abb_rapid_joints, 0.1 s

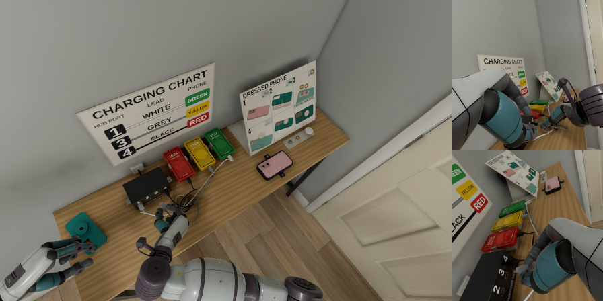R joints 41 3 -48 89 -34 -100 155, 757 -2 74, 84 3 -54, -7 -98 -18, 1, tips 21 45 153, 24 77 154, 9 56 78. L joints 51 49 -37 82 131 -61 -52, 709 224 215, -8 -70 -71, -51 64 -58, 8, tips 22 -37 153, 24 -78 155, 9 -54 93. Torso joints 549. Base. Camera 476 12 926, 38 -35 -86, -56 -83 9
T_ROB_R: MoveAbsJ [41.0,3.5,-47.6,88.8,-34.1,-100.1,154.9], vmax, fine, tool0;
T_ROB_R: g_MoveTo 0.6;
T_ROB_R: Set_thumb [21.4,45.3,152.7];
T_ROB_R: Set_index [23.6,76.6,154.2];
T_ROB_R: Set_middle [8.9,55.9,78.4];
T_ROB_L: MoveAbsJ [51.5,48.9,-37.5,81.7,131.1,-61.3,-52.4], vmax, fine, tool0;
T_ROB_L: g_MoveTo 8.5;
T_ROB_L: Set_thumb [22.0,-37.4,153.2];
T_ROB_L: Set_index [23.6,-78.3,155.0];
T_ROB_L: Set_middle [8.6,-54.2,93.3];
Set_torso [549.0];
Set_base [0.0,0.0,0.0];

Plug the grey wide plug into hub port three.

T_ROB_R: MoveAbsJ [42.7,1.1,-49.5,80.9,-38.9,-101.5,157.0], vmax, fine, tool0;
T_ROB_R: g_MoveTo 0.1;
T_ROB_R: Set_thumb [22.4,55.1,149.8];
T_ROB_R: Set_index [24.6,67.2,151.4];
T_ROB_R: Set_middle [8.9,55.3,79.0];
T_ROB_L: MoveAbsJ [51.5,48.9,-37.5,81.8,131.1,-61.3,-52.4], vmax, fine, tool0;
T_ROB_L: g_MoveTo 8.4;
T_ROB_L: Set_thumb [22.1,-36.9,153.2];
T_ROB_L: Set_index [23.4,-77.9,155.0];
T_ROB_L: Set_middle [8.6,-54.1,93.4];
Set_base [-0.1,0.1,0.0];
